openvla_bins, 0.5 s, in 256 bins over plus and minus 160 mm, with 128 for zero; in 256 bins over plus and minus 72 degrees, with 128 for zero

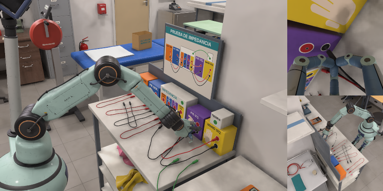R 241 200 1295, 50 40 77, -62 79 0, 3, tips 0 -10 130, 10 4 132, -7 2 133. Camera 1677, 1 -88 -47

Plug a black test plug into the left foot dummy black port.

131 127 128 128 128 128 0 128 128 128 128 128 128 128 128 128
